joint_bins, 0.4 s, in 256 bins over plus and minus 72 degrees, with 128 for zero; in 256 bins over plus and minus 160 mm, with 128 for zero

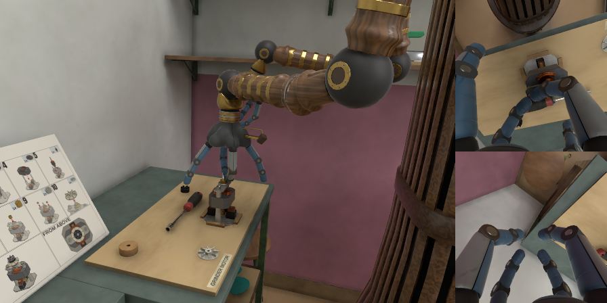R joints -47 -24 51 115 8 -77 -75, 524 -427 247, 39 -16 -91, 23 97 -7, 44, tips 0 -32 179, 32 0 179, 0 31 179, -31 0 179. L joints -19 5 -23 85 1 -89 -19, 453 -76 122, 0 1 -100, -48 87 0, 4, tips 0 12 162, 116 0 177, 0 -12 162, -119 0 176. Torso joints 777. Base. Camera 199 815 471, 26 -93 -27, -96 -29 4

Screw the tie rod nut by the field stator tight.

128 128 128 128 128 128 128 57 128 128 128 128 128 128 128 128 128 128 128 128 126 128 130 128 128 129 168 9 128 132 130 128 128 128 129 123 131 128 128 128 128 128 128 128
